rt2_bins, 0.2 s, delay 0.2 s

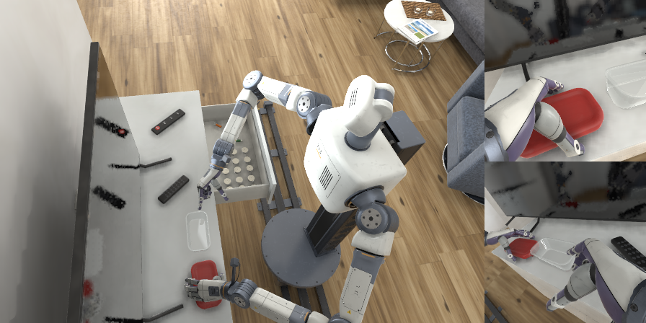R 478 -124 310, -5 77 -64, 100 6 0, 71, tips 15 -13 123, 15 102 125, 6 44 79, -10 40 66, -22 39 60. L 582 139 239, 6 -50 -86, -99 9 -12, 96, tips 15 19 119, 21 -111 122, 4 -113 121, -12 -114 118, -28 -111 97. Base. Camera 614 446 1568, -21 -49 -85, -95 31 6

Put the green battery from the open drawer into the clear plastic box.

0 124 122 125 124 133 123 100 128 140 130 128 118 130 128 128 128 128 128 128 128 128 128 128 129 133 128 128 128 0 128 128 128 128 128 128 128 128 128 128 128 128 128 128 128 128 128 128
